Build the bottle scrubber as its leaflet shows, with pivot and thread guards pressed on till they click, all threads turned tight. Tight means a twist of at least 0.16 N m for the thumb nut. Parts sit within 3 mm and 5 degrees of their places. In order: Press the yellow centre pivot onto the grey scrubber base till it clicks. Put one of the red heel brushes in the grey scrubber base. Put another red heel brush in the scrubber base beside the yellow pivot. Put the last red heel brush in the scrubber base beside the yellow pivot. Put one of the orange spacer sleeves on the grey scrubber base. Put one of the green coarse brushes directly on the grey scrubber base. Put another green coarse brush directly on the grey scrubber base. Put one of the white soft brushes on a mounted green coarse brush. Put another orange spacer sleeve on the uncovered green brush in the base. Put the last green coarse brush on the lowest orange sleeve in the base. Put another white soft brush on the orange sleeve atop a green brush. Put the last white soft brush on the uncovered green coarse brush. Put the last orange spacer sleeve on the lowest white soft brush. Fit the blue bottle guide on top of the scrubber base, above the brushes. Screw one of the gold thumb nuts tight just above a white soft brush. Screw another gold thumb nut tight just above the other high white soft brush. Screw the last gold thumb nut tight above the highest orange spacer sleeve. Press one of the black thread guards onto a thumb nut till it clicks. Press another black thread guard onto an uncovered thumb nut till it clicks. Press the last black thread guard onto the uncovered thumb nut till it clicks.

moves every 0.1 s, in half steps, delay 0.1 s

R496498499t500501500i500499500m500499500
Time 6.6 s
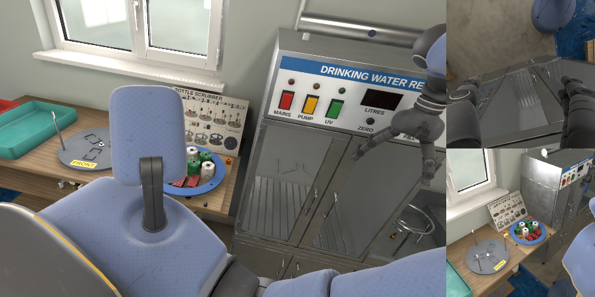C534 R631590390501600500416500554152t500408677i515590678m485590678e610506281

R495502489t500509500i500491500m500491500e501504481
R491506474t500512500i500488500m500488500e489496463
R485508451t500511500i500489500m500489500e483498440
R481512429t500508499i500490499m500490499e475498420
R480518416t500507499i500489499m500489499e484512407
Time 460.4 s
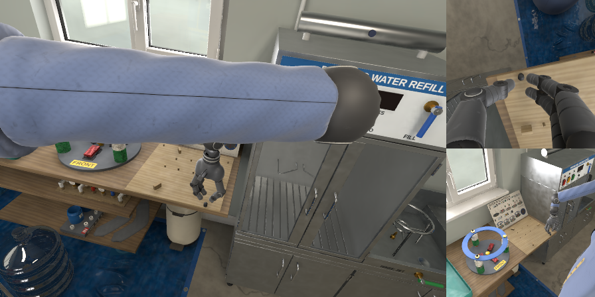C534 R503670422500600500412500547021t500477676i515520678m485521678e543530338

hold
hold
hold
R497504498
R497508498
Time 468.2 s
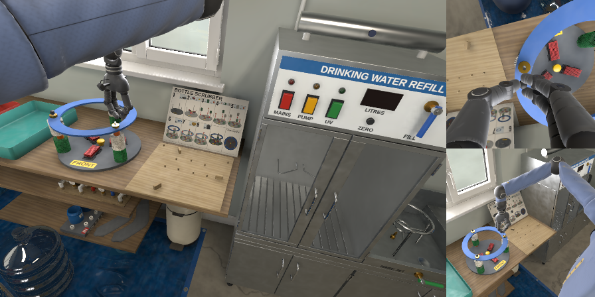C534 R404622487500600500412500547000t500488676i515509677m485513678e484502424

R493500488
R492502487
R492502487
R493500488
R493500488
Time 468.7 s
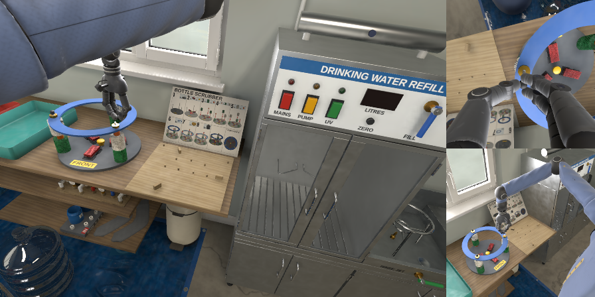C534 R402622484500600500412500547000t500488676i515509677m485513678e484502423

R492500487
R492500487
R492500490
R492500490
R492502490
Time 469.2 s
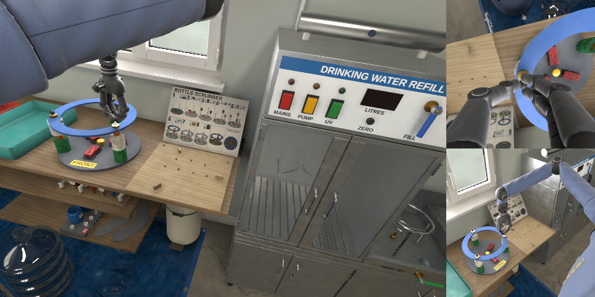C534 R401622481500600500412500547000t500488676i515509677m485513678e484503423

R494502491
R496504495
R498508496
R498510496
R497508498
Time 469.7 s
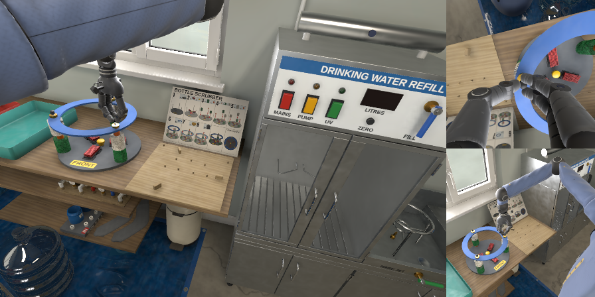C534 R400624480500600500412500547000t500488676i515509677m485513678e484504424

R497508498
R498510499
R498510499
R499510497
hold
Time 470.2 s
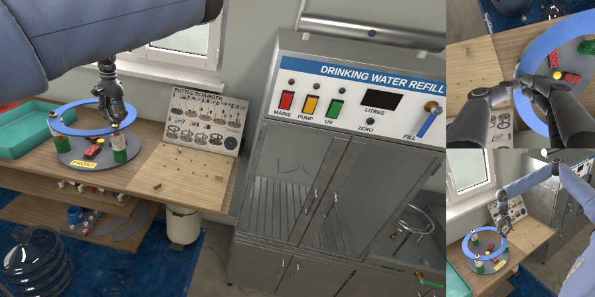C534 R400626480500600500412500547000t500488676i515509677m485513678e484505424

R497500498
R498500499i500496498m500494498
hold
hold
hold
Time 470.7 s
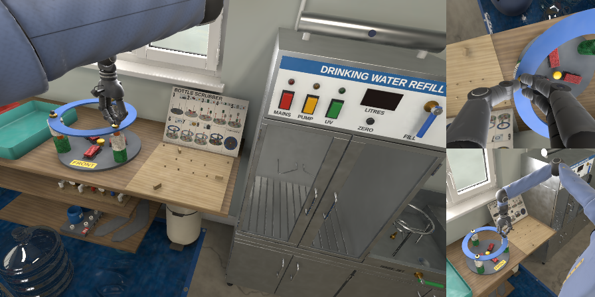C534 R400626480500600500412500547000t500488676i515509677m485513678e484505424

hold
R498504496
R498506496
R498508499
R498510499
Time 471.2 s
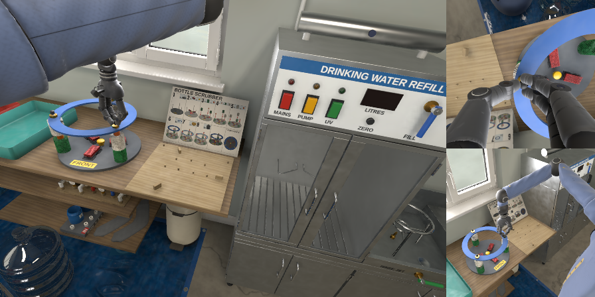C534 R400626480500600500412500547000t500488676i515508676m485513678e484505424

R499510497
hold
hold
R498500499
hold
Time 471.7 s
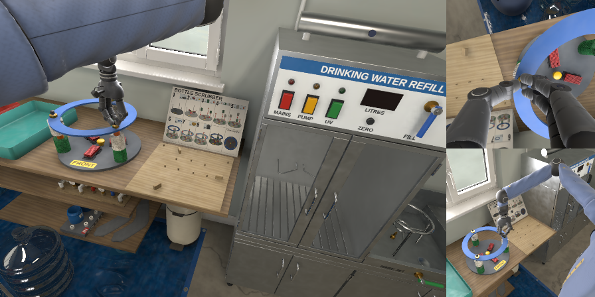C534 R400627480500600500412500547000t500489676i515508677m485513678e484506424

hold
hold
R498500499
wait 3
Ri500496499
Rt500504498i500498499m500495498
Rt500498500i500504501m500500499
Rt500491501i500510501m500506500
Rt500490501i500511501m500507500
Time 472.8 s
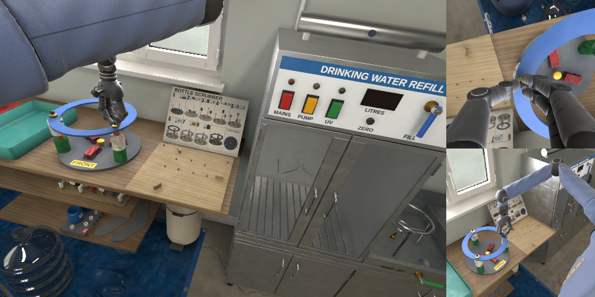C534 R400627480500600500412500547005t500486676i515511677m485515677e484505424

Ri500512501m500507501
Ri500508501
Ri500502500m500501500
hold
R498492496
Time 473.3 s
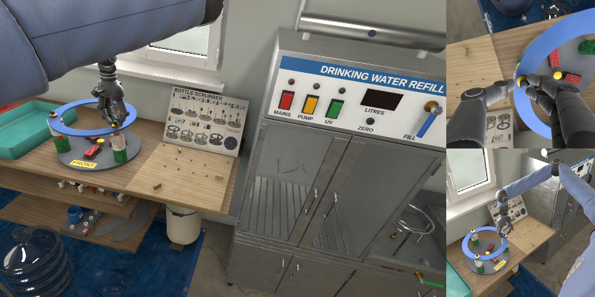C534 R400627480500600500412500547021t500478677i515522678m485521678e484505424

R498478496t500499500i500500501m500501500e499478497
R495458482t500490500i500509500m500510500e502460489
R491438460t500482500i500517500m500518500e511454481
R489432442t500482500i500518500m500518500e510438475
R485436429i500512500e508428474
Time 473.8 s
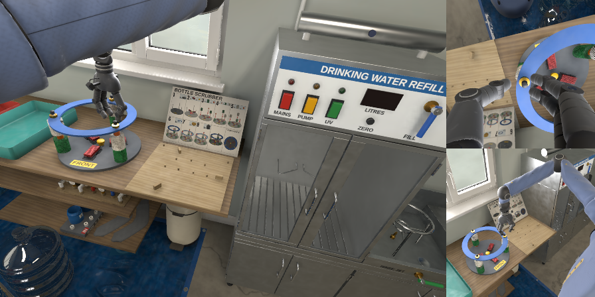C534 R399614473500600501412500547050t500463677i515535678m485535678e486494420

R484446424e510448475
R488452429e513468477
R489464444e511480483
R491476463e501474488
R495488479e496476492
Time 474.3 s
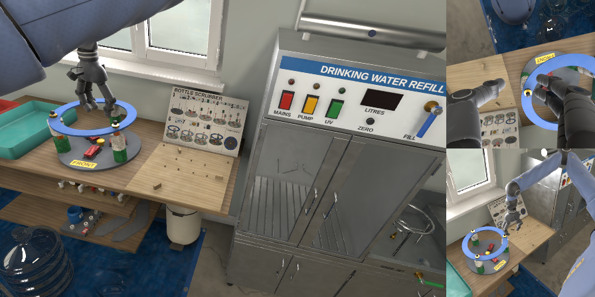C534 R396602456500600501412500547060t500458677i515540678m485540678e489483414

R496494492
hold
hold
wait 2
R497498498
hold
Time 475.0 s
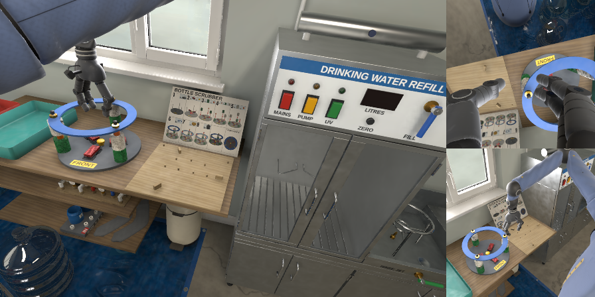C534 R396601456500600500412500547060t500458677i515540678m485540678e488482414

R497498498
hold
hold
hold
hold
